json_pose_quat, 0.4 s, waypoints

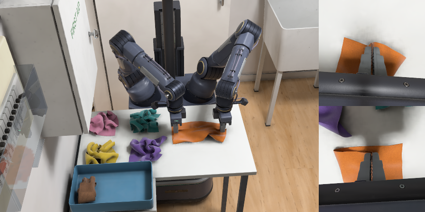R 442 0 903, 0 0 -100, -100 -2 0, 2. L 456 205 903, 0 0 -100, 100 3 0, 2. Base. Camera 1709 -53 2169, -75 -1 -66, 3 100 -5
{"right": {"position": [0.442, 0.000, 0.903], "rotation": [0.002, -0.715, 0.699, -0.001], "gripper": 0.002}, "left": {"position": [0.456, 0.205, 0.903], "rotation": [0.001, 0.695, 0.719, -0.002], "gripper": 0.002}, "base": [0.000, 0.000, 0.000]}

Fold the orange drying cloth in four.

{"right": {"position": [0.441, 0.001, 0.894], "rotation": [0.001, -0.716, 0.698, -0.001], "gripper": 0.000}, "left": {"position": [0.455, 0.206, 0.894], "gripper": 0.000}}
